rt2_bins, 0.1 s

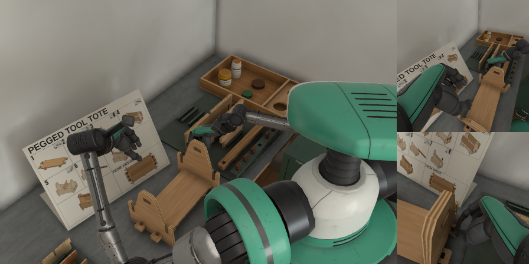R 535 42 88, -21 37 -91, 89 45 -2, 8, tips 18 31 124, 17 62 125, 6 45 63, -10 43 56, -22 42 51. L 438 270 317, -13 -48 -87, -97 26 1, 34, tips 15 -23 124, 21 -71 125, 4 -71 125, -12 -72 122, -27 -74 109. Base. Camera -311 471 1131, 63 -33 -70, -46 -89 0

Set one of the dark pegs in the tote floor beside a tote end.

0 128 129 128 132 130 129 255 128 128 128 128 128 128 128 128 128 128 128 128 128 128 128 128 128 128 128 128 128 166 128 128 128 128 128 128 128 128 128 128 128 128 128 128 128 128 128 128
